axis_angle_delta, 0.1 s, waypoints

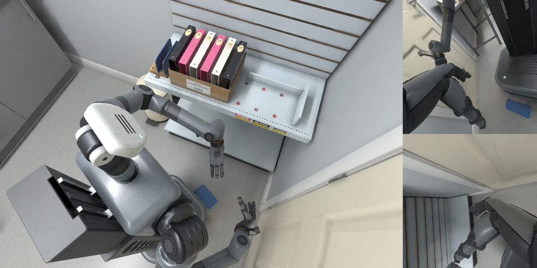R 351 -281 609, 60 78 -17, 38 -47 -80, 96, tips 17 -13 122, 29 106 123, 6 107 125, -18 107 121. L 365 -47 630, 2 -8 -100, 67 74 -5, 96, tips 17 13 122, 29 -105 124, 6 -107 124, -18 -107 121. Base. Camera 89 -253 1752, 28 30 -91, 74 -68 0

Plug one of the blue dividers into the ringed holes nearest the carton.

right position: 0.0 0.0 0.1; rotation: -0.91 -0.22 -0.35 0.9
left position: 0.0 -0.1 -0.8; rotation: 0.07 -0.02 -1.00 5.2; thumb: 0.0 0.0 0.0; index: 0.0 -0.1 0.0; middle: 0.0 0.0 0.0; ring: 0.0 0.0 0.0
base: 0.0 0.0 0.0
